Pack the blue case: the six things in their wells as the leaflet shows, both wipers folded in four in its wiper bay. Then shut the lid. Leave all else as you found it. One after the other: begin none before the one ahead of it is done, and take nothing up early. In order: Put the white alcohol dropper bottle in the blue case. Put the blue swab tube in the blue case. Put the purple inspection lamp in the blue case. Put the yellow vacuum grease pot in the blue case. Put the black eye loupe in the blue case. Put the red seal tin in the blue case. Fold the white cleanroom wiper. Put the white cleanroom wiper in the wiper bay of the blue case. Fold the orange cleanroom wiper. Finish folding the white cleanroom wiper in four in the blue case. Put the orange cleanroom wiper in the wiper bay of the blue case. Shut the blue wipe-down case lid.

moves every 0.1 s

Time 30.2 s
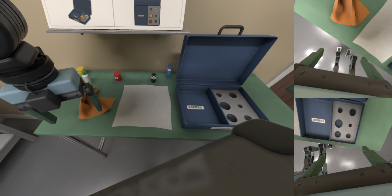C552 R603544293501600500595499532110e638499226 L452564285500600501594500533110e386520246 E481551

hold
E498490
E494465
E488433
E484409
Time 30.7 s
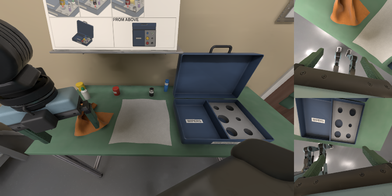C542 R601548295501600500594499535110e638502228 L451568282500600501593500536110e386524241 E479541

E482401
E485415
E490446
hold
hold
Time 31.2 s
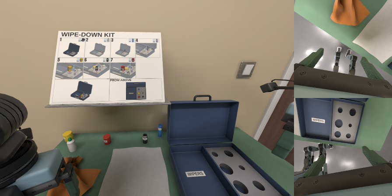C522 R596556300501600500591499542110e638511236 L447576276500600501591500542110e385532231 E475521

hold
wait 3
E503502
E519518
E547544
E574570
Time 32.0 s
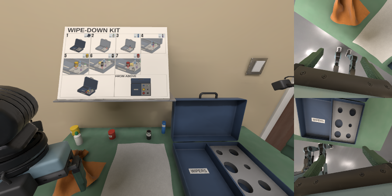C525 R602554293501600500594499535110e638509226 L451574280500600501594500535110e386530240 E479524

E586582
E576573
E550547
hold
hold
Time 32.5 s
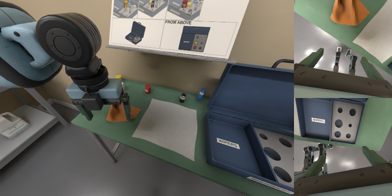C544 R618547256501600500600499500110e629501181 L473567297500600501600500501110e398523281 E500544

hold
hold
hold
hold
R492506508501499500500 L498503513503502499460
R483512517501497500500 L496506528506503499460
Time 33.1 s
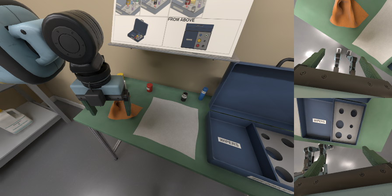C545 R616549257501600501600499500110e629501181 L473567301501600504600500498095e398523283 E500544

R475517526501496500500 L493509542509505498466
R471521531502496501500 L492511551511507497500
R468523532503496501500 L492511554512507497500e494510499
R468523533503495501500 L492511555513507498500e495508499
R468522533503495501500 L492510555514507498500e498510501
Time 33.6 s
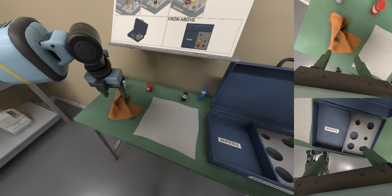C545 R600560274500600504600499509110e634499201 L469573329506597524599498485068e396529283 E500544

R468523533503495501500 L492510557514507497500e498513502
R469522531503495501500 L491510556513507497500
R471520529502496501500 L491510556513507497500
R479514522502497501500 L493510555513507497500e504512504
R487508515 L493510555513507497500e504511503
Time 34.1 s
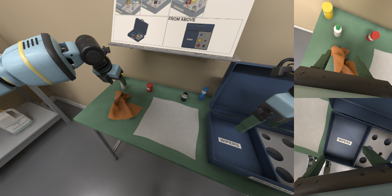C545 R586570289499600508599500517110e630493224 L464579359515588544596498471068e397536284 E500544

R494504507 L493509551513507497500
L493507546512506498500
L496505533509504498500
L498503519505502499500
L499501509
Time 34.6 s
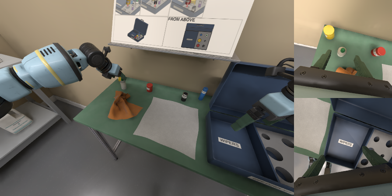C545 R585571290499600508599500517110e629492226 L461582377522581555593500463068e400542287 E500544

L501499503501500499500
hold
L500500500
L500502500
L501509502
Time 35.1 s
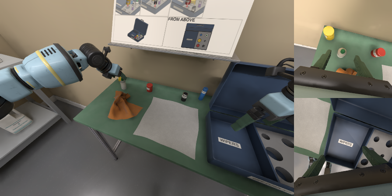C545 R585571290499600508599500517110e629492227 L461583378522580556593500463068e401543287 E500544

L502517504
L502520506
L502518507e506505503
L502516506
L503514507
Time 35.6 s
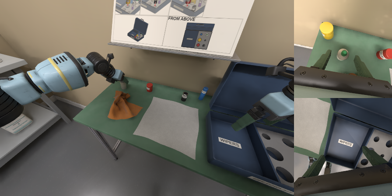C545 R585570290499600508599500517110e629492226 L463592381522580556593500463068e404546288 E500544

L503515507
L502513506
L501507503
hold
hold
L500500500501500500460
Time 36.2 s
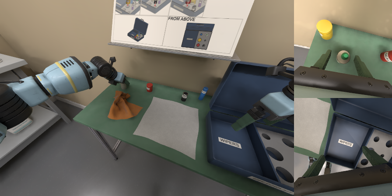C545 R585570290499600508599500517110e629492226 L463597383522580556593500463068e406549289 E500544

L500500500500500500460
L500501500500500500464
L500500500
hold
hold
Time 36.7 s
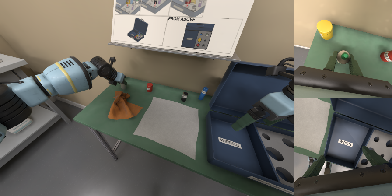C545 R585570290499600508599500517110e629492226 L463597383522580556593500463033e406549289 E500544

L500500500
L500500500500500500494
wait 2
L505487496
L512474490500501500500
L523470481500502501500
L532475472499502500500e502483501
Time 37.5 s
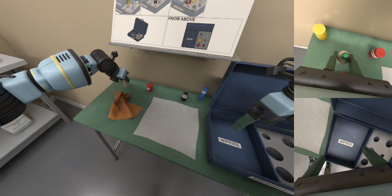C545 R585570290499600508599500517110e629492226 L471587377523580556592500461033e406545289 E500544

L536480467499502500500
L537482464500503500500
L536486463500503500500
L536487462500502500500
L536490461499502500500e510488503
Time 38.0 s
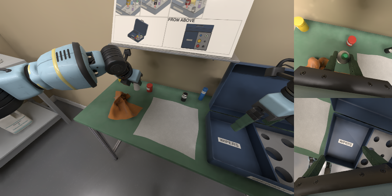C545 R585571290499600508599500517110e629492227 L491579357525580555591500458033e408539290 E500544

L536491460499503500500
L535492460
R500500500 L535493460500502500500
L535493461500503500500
L535493461e524489505
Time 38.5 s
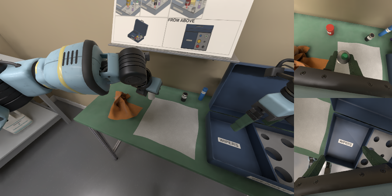C545 R585571290499600508599500517110e629493227 L510575335528580554589500454033e417535293 E500544

L536493460500502500500
L535493460500502501500
L534494461499502501500
L533494463500503500500e532490501
L527495470
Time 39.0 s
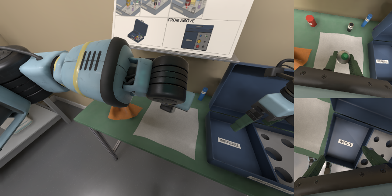C545 R585571290499600508599500517110e629492227 L529571314530580553587501450033e434529295 E500544

L518496480
L509497490
hold
hold
hold
hold
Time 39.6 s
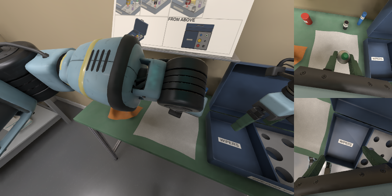C545 R585571290499600508599500517110e629492226 L533570310530580553587500450033e440528294 E500544

R500497500 L500497500500501500500e501509502
R500490500e507501500 L500490500e503525504
R500482500501499500500e511499500 L500482500e507531502
R501479500e509493500 L501478501e510527499
R500480500e505488502 L501480500e512523496
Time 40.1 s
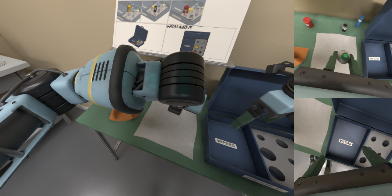C545 R585570292498600509598500518110e632497228 L533568311531580552586500449033e442545297 E500544

R500487500e503491503 L500487500e512525494
R500495500499500500500e502498503 Le512528494
Re501502502 L500501501
hold
hold
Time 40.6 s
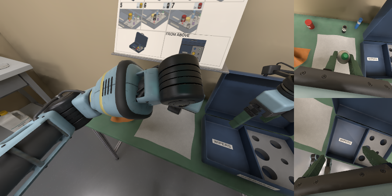C545 R585571293499600508598500517110e633500230 L533570313530580552586500450033e447559296 E500544

hold
hold
B500498498
B500494495
B499489491
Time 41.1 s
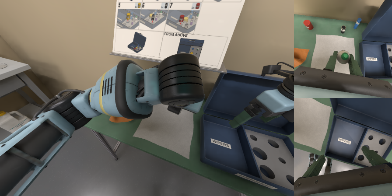C545 R585571293499600508598500517110e633500230 L533570313530580552586500449033e446558296 E500544

B499484487
B499479483
B498476480
B498473478
B498470476
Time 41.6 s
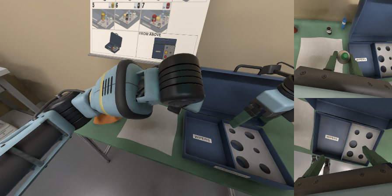C545 R585571293499600508598500517110e631500231 L533570313530580552586500449033e444558295 E500544

B498468474
B497466472
B497465470
B497464469
B497463470
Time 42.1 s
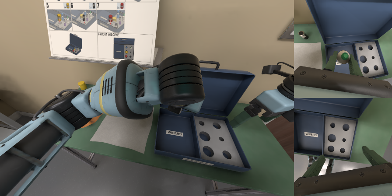C545 R585571293498600508598500517110e631500232 L533570313530580552586500450033e444558295 E500544

B497463470
B497465471
B498466472
B498468473
B498470475
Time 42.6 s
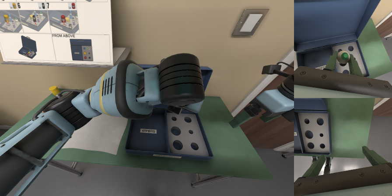C545 R585571293498600508598500517110e633500230 L533570313530580552586500450033e447558296 E500544

B498473478
B498477481
B498481484
B499485487
B500489491
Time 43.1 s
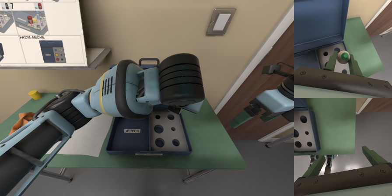C545 R585571293498600509598500518110e632500230 L533570313530580552586500450033e446558296 E500544

B500494495
hold
hold
hold
hold
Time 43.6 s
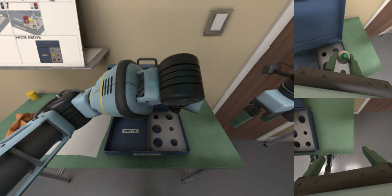C545 R585571293499600508598500517110e633500230 L533570313530580552586500449033e447558296 E500544

hold
L500512508
L499525517
L499536525
L500541527
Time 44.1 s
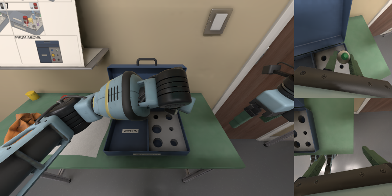C545 R585571293499600508598500517110e633500230 L533582321530580552586500450033e444564295 E500544

L499540523
L499534516e492515496
L500529509e494512496
L500522503e496511496
L500513500e498507498
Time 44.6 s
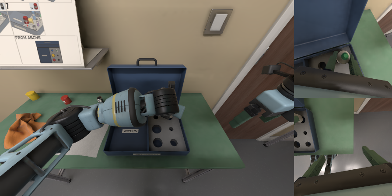C545 R585571293498600508598500517110e633500230 L532599327530580552586501449033e441572293 E500544

Le499502500
hold
hold
L500500500
L500502501
L500504501
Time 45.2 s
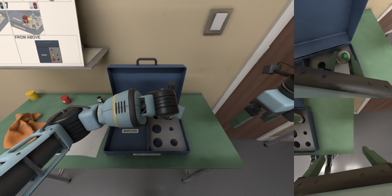C545 R585571293498600508598500517110e633500230 L532599327530580552586500449033e441573292 E500544

L500506500
L500506500
L500505500
L500505500
L500506500
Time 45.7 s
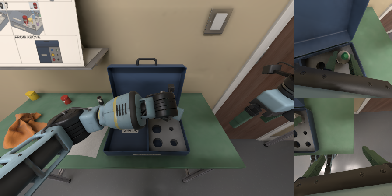C545 R585571293498600508598500517110e633500230 L532602327530580552586501449033e440575292 E500544

L500505500
L500505500
L500505500
L500506500
L500506500
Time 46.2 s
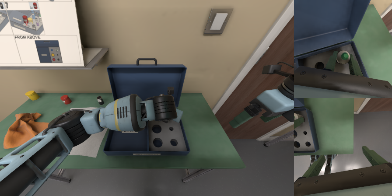C545 R585571293498600508598500517110e633500230 L532605327530580552586500449033e440576291 E500544

L500505500
L500505500
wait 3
L500500500500500500500
hold
hold
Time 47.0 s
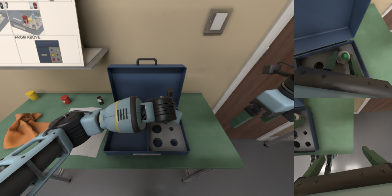C545 R585571293498600508598500517110e633500230 L532606327530579553586500449033e440577291 E500544

hold
L500500500500500500513
hold
hold
hold
L500498500
